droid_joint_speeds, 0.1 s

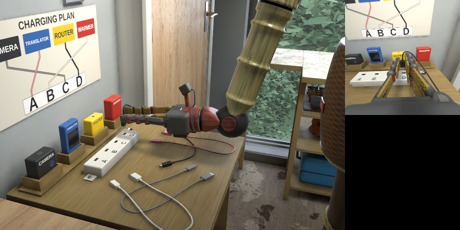R joints -31 37 83 42 -143 70 -10, 716 231 84, 99 -6 -11, -7 -100 -1, 15. Torso joints 315. Base. Camera 378 1036 457, 24 -89 -39, -96 -26 1

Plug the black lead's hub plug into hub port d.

[0.00, 0.02, -0.01, -0.01, 0.00, 0.00, 0.00, 1.00, 0.000, 0.000, 0.000, 0.00]
